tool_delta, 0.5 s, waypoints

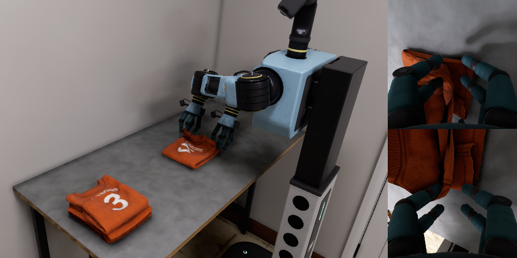R 162 698 1244, -28 89 -36, 54 45 71, 27, tips 19 -22 131, 19 22 131, -19 21 131, -19 -22 131. L 23 698 1349, -28 89 -36, 55 45 71, 27, tips 19 21 131, 19 -21 131, -19 -21 131, -19 22 131. Base. Camera 747, 3 45 89, 100 -8 0

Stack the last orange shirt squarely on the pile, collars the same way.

R502505486496500500507t500497500i500503500m500504500r500496500 L497505487495500500507t500504500i500496500m500496500r500503500 B500500500
